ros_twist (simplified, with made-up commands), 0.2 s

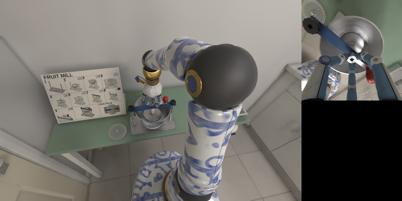R 437 46 1015, 0 -2 -100, 20 -98 2, 15, tips 0 -16 145, 14 9 146, -12 8 146. Base. Head -11 50. Camera 16 136 1548, 63 -12 -77, -19 -98 0

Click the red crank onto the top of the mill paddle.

twist: {linear: {x: -0.001, y: 0.000, z: -0.037}, angular: {x: 0.00, y: 0.00, z: 0.00}}
gripper: {position: 0.039}
thumb: {thumb_x: 0.000, thumb_y: 0.016, thumb_z: -0.016}
index: {index_x: -0.015, index_y: -0.014, index_z: -0.044}
middle: {middle_x: 0.017, middle_y: -0.013, middle_z: -0.040}
cmd_vel: {linear: {x: 0.000, y: 0.000}, angular: {z: 0.00}}
head: {pan: 0.00, tilt: 0.00}
